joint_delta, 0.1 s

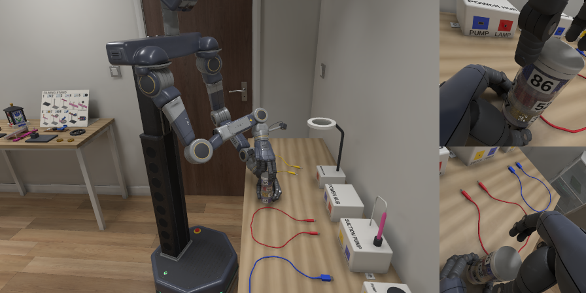R joints -2 34 -55 80 -9 -112 104, 466 -58 142, 0 0 -100, 54 -84 0, 74, tips 15 2 125, 24 92 125, 6 92 125, -10 40 66, -21 39 59. L joints 54 11 -97 65 23 -2 56, 463 -53 20, 14 -80 -59, -99 -17 0, 46, tips 17 -13 125, 24 -74 125, 7 -75 126, -10 -43 56, -22 -42 51. Torso joints 717. Base. Camera 731 -1014 729, -41 81 -42, 90 43 -5

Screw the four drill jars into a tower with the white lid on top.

R547493464564494513418502t500499500i500501500m500501500r500500500l500500500 L502498500503499496499504t500502500i500497500m500496500r500500500l501500500 B500500500
